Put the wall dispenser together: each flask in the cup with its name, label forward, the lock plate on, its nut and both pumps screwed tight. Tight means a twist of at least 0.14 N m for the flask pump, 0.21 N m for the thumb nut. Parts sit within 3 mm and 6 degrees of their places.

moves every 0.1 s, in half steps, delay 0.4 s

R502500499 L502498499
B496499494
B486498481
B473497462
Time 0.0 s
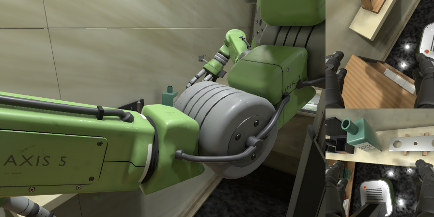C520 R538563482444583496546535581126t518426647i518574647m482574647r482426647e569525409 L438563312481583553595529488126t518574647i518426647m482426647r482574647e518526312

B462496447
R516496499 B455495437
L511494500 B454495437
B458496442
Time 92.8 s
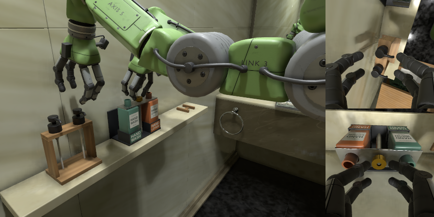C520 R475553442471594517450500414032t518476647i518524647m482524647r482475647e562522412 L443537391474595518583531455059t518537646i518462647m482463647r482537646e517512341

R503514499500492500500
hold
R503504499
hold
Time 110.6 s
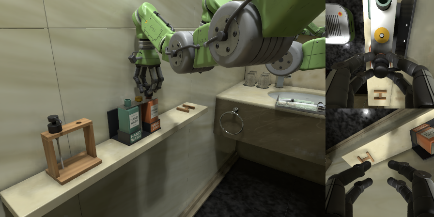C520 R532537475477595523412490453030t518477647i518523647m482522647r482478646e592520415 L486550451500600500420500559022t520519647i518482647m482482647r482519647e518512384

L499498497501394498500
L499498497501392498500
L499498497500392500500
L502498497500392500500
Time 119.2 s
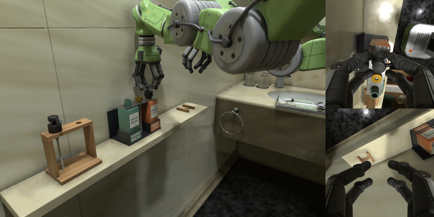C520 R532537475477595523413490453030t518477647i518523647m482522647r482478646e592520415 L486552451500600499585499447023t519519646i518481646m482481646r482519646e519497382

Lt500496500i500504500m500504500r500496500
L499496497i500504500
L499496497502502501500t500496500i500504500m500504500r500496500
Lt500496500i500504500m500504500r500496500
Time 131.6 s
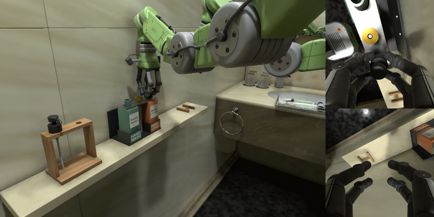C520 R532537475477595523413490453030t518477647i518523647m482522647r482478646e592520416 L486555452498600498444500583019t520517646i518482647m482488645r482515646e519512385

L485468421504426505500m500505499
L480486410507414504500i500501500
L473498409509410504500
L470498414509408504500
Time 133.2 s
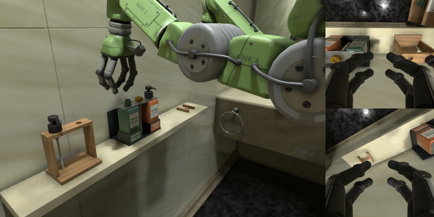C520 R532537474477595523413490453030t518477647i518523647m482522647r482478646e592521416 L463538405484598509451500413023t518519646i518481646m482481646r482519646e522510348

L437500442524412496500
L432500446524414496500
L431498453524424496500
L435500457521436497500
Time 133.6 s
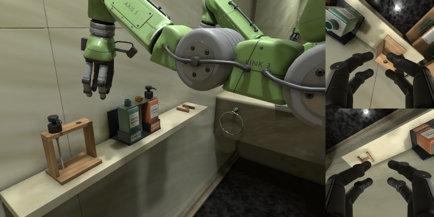C520 R532537475477595523413490453030t518477647i518523647m482522647r482478646e592520416 L454538395479597511505513401023t518519646i518481646m482481646r482519646e521510343

L450498467516454498500
L466498478510470499500
L484498487504484501500
hold
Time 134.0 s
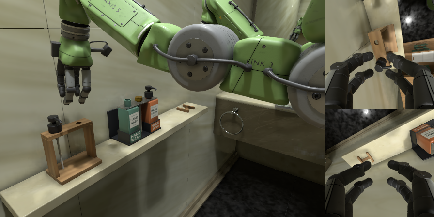C520 R532537474477595523413490453030t518477647i518523647m482522647r482478646e592520416 L440538384475596514560527425023t518519646i518481646m482481646r482519646e517509339

hold
L503498499
L500500500498500499500t500501500i500499500m500499500r500501500
L496508502495500492500
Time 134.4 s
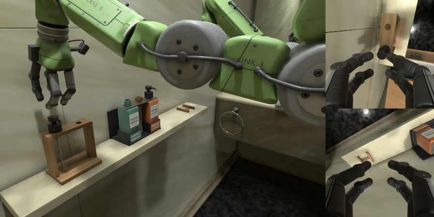C520 R531537474477595523413490453030t518477647i518523647m482522647r482478646e592520416 L431538379473595516577531445023t518519646i518481646m482481646r482519646e513508338

L493518507490500482500e461486520
L486530510484500470500e433472537
Re499500502 L485542512479500463500e422456543
L491554506484500473500
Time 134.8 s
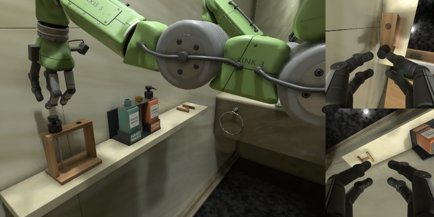C520 R532537474477595523413490453030t518477647i518523647m482522647r482478646e592520416 L431538379473595515578531445023t518519646i518481646m482481646r482519646e513507338

L499564502492500487500
L504554498
L505534496
L505516496502500501500
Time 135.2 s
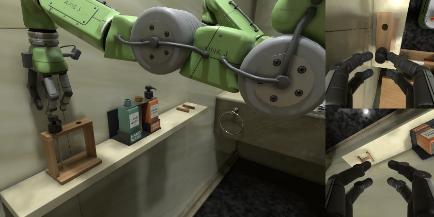C520 R531536475477595523413490453030t518477647i518523647m482522647r482478646e592520416 L429546381495600503582506443024t518520646i518480647m482480647r482520647e499501345

hold
hold
hold
hold
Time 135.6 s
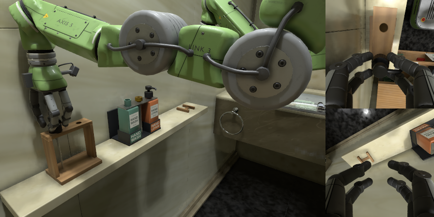C520 R532537474477595523413490453030t518477647i518523647m482522647r482478646e592521415 L429556381498600501582502443024t518520646i518480647m482480647r482520647e499504346

L502496501
L503496502
hold
hold
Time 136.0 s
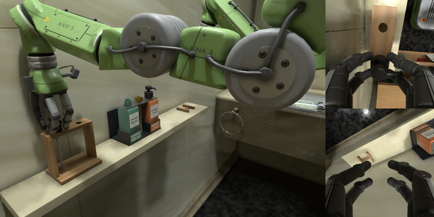C520 R531537475477595523413490453030t518477647i518523647m482522647r482478646e592521416 L429557381498600501582502443024t518520646i518480647m482480647r482520647e499505346

hold
L502500497t500495500i500505500m500505500r500495500
hold
Li500505500m500505500r500495500
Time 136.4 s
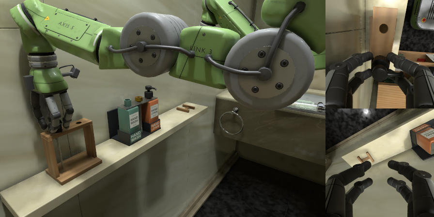C520 R532537474477595523413490453030t518477647i518523647m482522647r482478646e592520416 L429556381498600501582502443024t518520646i518480647m482480647r482520647e499505346

Lt500495500i500505500m500505500r500495500
Li500505500m500505500r500495500
Lt500495500i500505500m500505500r500495500
Lt500497499i500505498m500505498r500495498
L501496498t500492496i500513494m500514494r500487494
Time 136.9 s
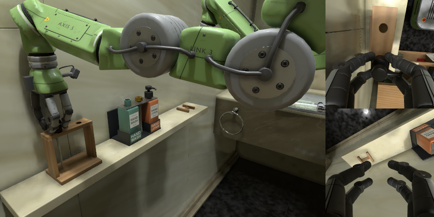C520 R532537474477595523413490453030t518477647i518523647m482522647r482478646e592520416 L429557381498600501582502443015t518515646i518485647m482484647r482515647e499505346

L501480498t500486493i500521489m500522489r500479489
L501456498t500485493i500522489m500522489r500478489
L503424499
L506398499t499488494e487452508
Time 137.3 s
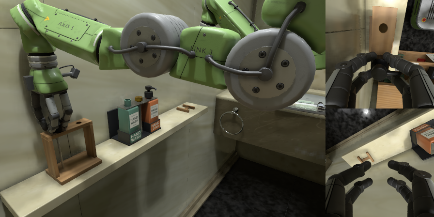C520 R532537474477595523413490453030t518477647i518523647m482522647r482478646e592520416 L429557381498600501582502443010t519513647i518487647m482486647r482513647e499505346

L506372499
L509366501503500502500e487438508
L536386507512500515500e530478491
L567420510523502527500
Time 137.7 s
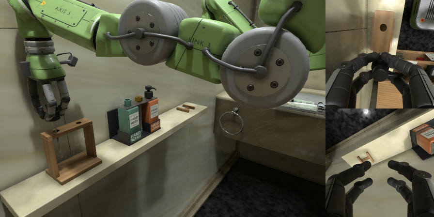C520 R531537474477595523413490453030t518477647i518523647m482522647r482478646e592520416 L429546381498600501582503443003t519509645i518490645m482489646r482512646e498500346

L598452525527502532500
L615476546525502531500
L621496571517502521500
L608502594509504508500
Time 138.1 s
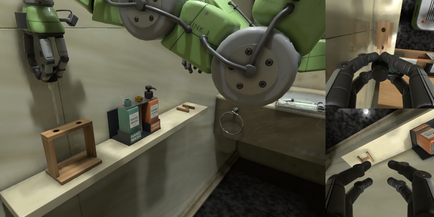C520 R531537475477595523413490452030t518477647i518523647m482522647r482478646e592521416 L433522382490599507581512443002t519509645i518490645m482489646r482512646e499490346

L588504614497504493500e516502556
L571504630484504480500
L550504625477502473500
L531502606476502470500
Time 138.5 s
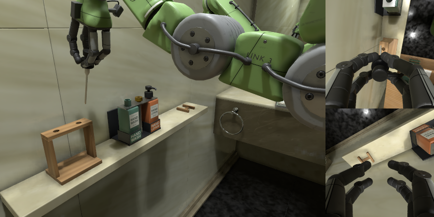C520 R532536474477595523413490453030t518477647i518523647m482522647r482478646e592521416 L458516396471593523575537445002t519509645i518490645m482489646r482512646e521507344

L517502585478502471500
L508508558484500477500
L503514535488500485500e473472545
L501512513495500492500e485496523
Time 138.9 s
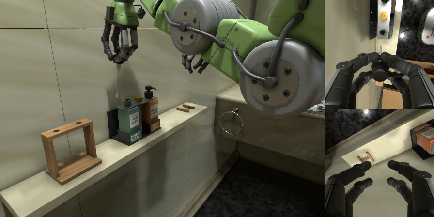C520 R531537475477595523413490453030t518477647i518523647m482522647r482478646e591521416 L468518421488599509579515440002t519509645i518490645m482489646r482512646e518492361

Le493504507
hold
hold
hold
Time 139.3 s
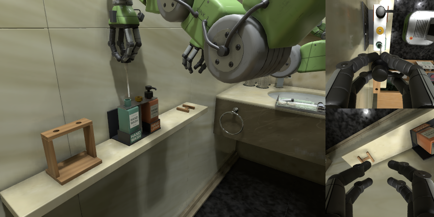C520 R532537475477595523413490453030t518477647i518523647m482522647r482478646e592521416 L470520430500600499580499439002t519509645i518490645m482489646r482512646e513483371

hold
hold
L501500496
L501500496
hold
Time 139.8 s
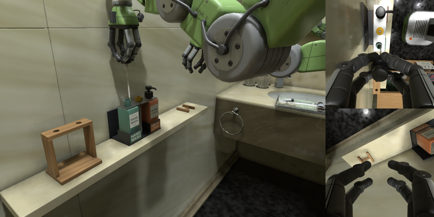C520 R532537475477595523413490453030t518477647i518523647m482522647r482478646e592521416 L470520430500600499580500440002t519509645i518490645m482489646r482512646e512484371

hold
L501502498
L498518499
L496538499
L495564497500498500500
L498582496
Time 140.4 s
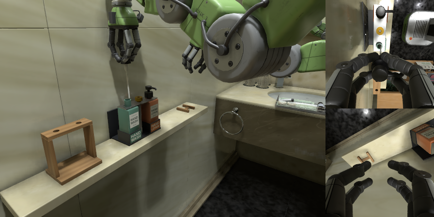C520 R532537475477595523413490453030t518477647i518523647m482522647r482478646e592521416 L470520430500600499580500440002t519509645i518490645m482489646r482512646e512484371

L502594494e508560488
Re499498502 L503592495502498501500e508556488
L503576495
L503554495
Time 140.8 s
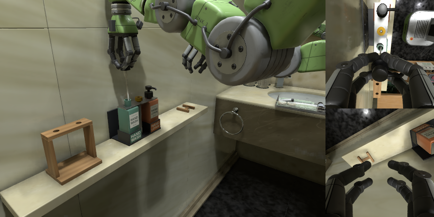C520 R532537475477595523413490453030t518477647i518523647m482522647r482478646e592521416 L469528430500600499580500440002t519509645i518490645m482489646r482512646e512490371

L502526497
hold
hold
hold
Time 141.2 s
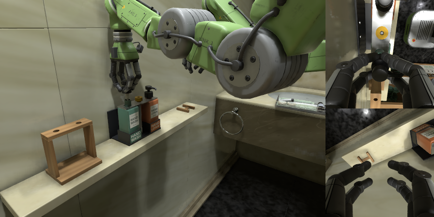C520 R532537475477595523412490453030t518477647i518523647m482522647r482478646e592521416 L469547430500600499581500441002t519509645i518490645m482489646r482512646e513502369

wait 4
L502500497500496500500
L504504498500492500500
L503508499500492500500
L501510498
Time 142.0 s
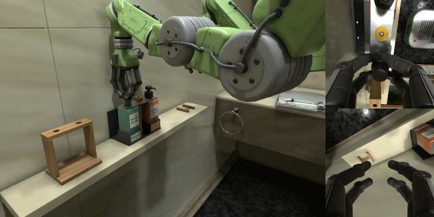C520 R532537475477595523413490453030t518477647i518523647m482522647r482478646e592521416 L469550430500600500581500441002t519509645i518490645m482489646r482512646e514505369

L501508498
L502508497
L502510497
L501510496
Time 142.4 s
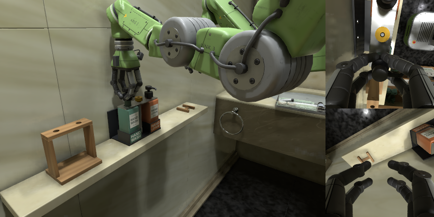C520 R532537475477595523413490453030t518477647i518523647m482522647r482478646e592521416 L469551430500600500583500445002t519509645i518490645m482489646r482512646e514505369

L499508497
hold
hold
hold
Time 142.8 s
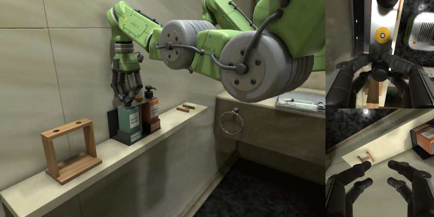C520 R532537475477595523413490453030t518477647i518523647m482522647r482478646e592521416 L469554430500600500583500445001t520508645i518491645m482489646r482512646e514507368

hold
L502502497499546497500
L502502497499592497500
L502502497501614498500
L502502497500616500500
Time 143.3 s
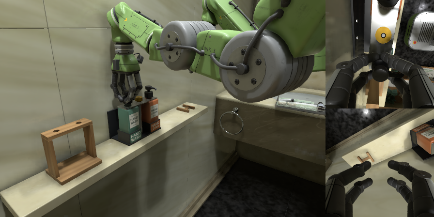C520 R532537475477595523413490453030t518477647i518523647m482522647r482478646e592521416 L469554430499600500583500445001t520508645i518491645m482489645r482512646e514507369

L501502496500618500500
L502502497500618500500
L499502497498618499500
L499502497498618499500
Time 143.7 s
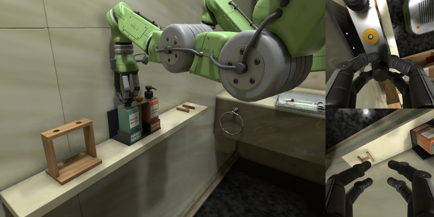C520 R532537475477595523413490453030t518477647i518523647m482522647r482478646e592521416 L469554430500600500546500411001t520508645i518491645m482489645r482512646e514509369

L501502496498618499500
L501502496498616499500e498504499
L501502496498616499500
L501502496500618500500e496500502
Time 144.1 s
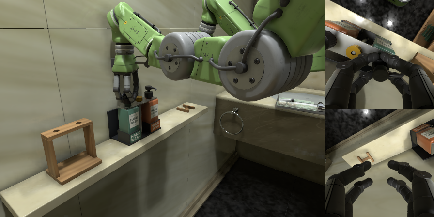C520 R532537475477595523413490453030t518477647i518523647m482522647r482478646e592521416 L469554430499600500465500406001t520508645i518491645m482489645r482512646e513512370

L499502497500616500500e497500501
L499502497500616500500
Re499502502 L499502497500616500500e499500502
L499502497500608500500
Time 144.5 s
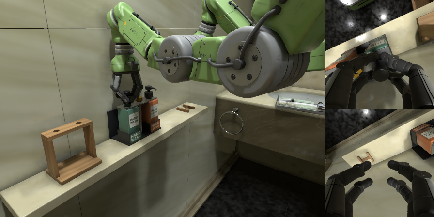C520 R532537475477595523413490453030t518477647i518523647m482522647r482478646e592520416 L469554430500600500407500463001t520508645i518491645m482489645r482512646e513514370

L501502498500570500500
L501502498499528502500
L501502498499506502500
hold
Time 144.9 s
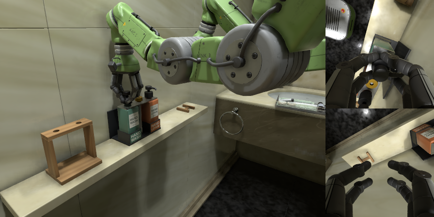C520 R532537474477595523413490453030t518477647i518523647m482522647r482478646e592520416 L469554430500600500410500543001t520508645i518491645m482489645r482512646e513514370

hold
L501498498500500500500
hold
hold
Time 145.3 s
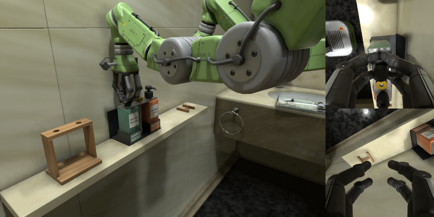C520 R532537475477595523413490453030t518477647i518523647m482522647r482478646e592520416 L469554430500600500428500569001t520508645i518491645m482489645r482512646e513514370

hold
hold
L501500498t499491495i500517491m500519491r500480490
L501502498t499496498i500510495m500511495r500488494
Lt499506501i500497500m500499500r500500499
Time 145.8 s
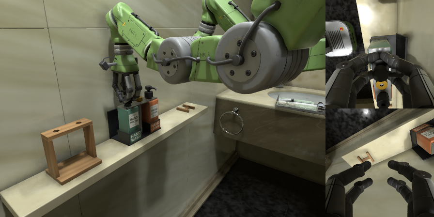C520 R532537475477595523413490453030t518477647i518523647m482522647r482478646e592520416 L469554430500600500428500569001t520508645i518491645m482489645r482512646e513514370

Lt499510502i500491502m500492501r500507501
L501502498500498500500t499510502i500490502m500491501r500507501
Lt499509502i500490502m500492501r500507501
Lt499503501r500503501
L502498497i500499500m500499500
L502498497500502500500t500499500m500501500r500499500
L502498497500510500500e499494502
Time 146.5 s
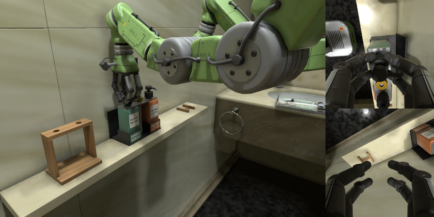C520 R532537475477595523413490453030t518477647i518523647m482522647r482478646e592520416 L469555430500600500428500569017t519517646i518484646m482483646r482517646e513514370

L502486497500510500500i500501500
L501450498500500500500
L499428497500478500500
L499444497500440500500
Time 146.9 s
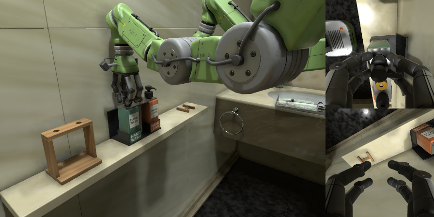C520 R532537475477595523413490453030t518477647i518523647m482522647r482478646e592520416 L469555430500600500428500570024t518520647i518480647m482480646r482520647e513514370

L502480497500408500500
L502498497499394502500
L502500497499394502500
L501498498500394500500
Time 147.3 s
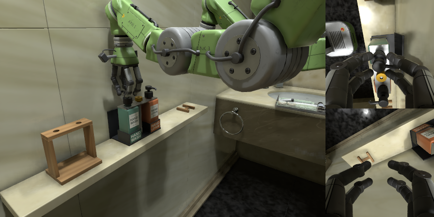C520 R532537475477595523413490453030t518477647i518523647m482522647r482478646e592520415 L469545430500600500423500564023t518520647i518481647m482481646r482519647e512506370

L501498498500394500500
L499498497500392500500
L502498497500392500500
L502498497502394501500e500494500
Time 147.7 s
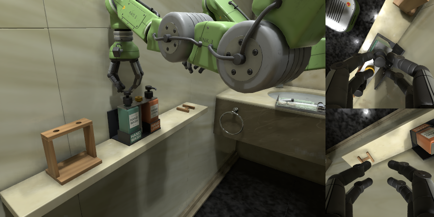C520 R532537475477595523413490453030t518477647i518523647m482522647r482478646e592520415 L469544430500600499400500505023t518520647i518481647m482481646r482519647e513502370

L502500497502394501500
Re498500503 L499500497500392500500e496504502
L499498497500392500500
L501498498500394500500
